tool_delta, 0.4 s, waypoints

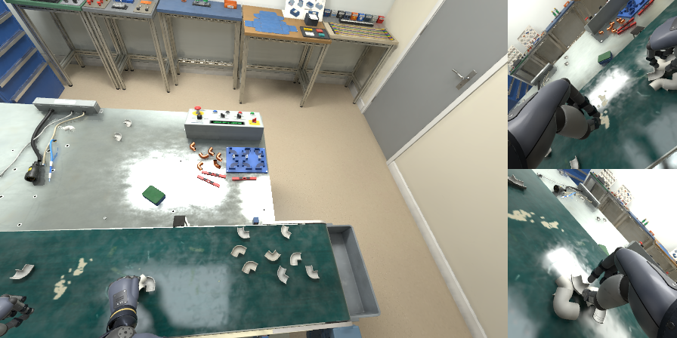R -305 825 52, -11 98 19, -44 -22 87, 4, tips 15 33 125, 16 61 126, 6 43 74, -10 40 66, -21 39 60. L -493 720 -7, 2 100 6, -11 6 -99, 0, tips 14 -38 124, 19 -49 125, 6 -44 68, -10 -41 61, -22 -40 55. Base. Camera 1011, 11 83 55, 99 -13 0

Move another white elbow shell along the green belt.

R493494526500502498499t500500500i500500500m500500498r500499499l500500500 L500500500500500501501t500497499i500499500m500500500r500499500l500500500 B500500499
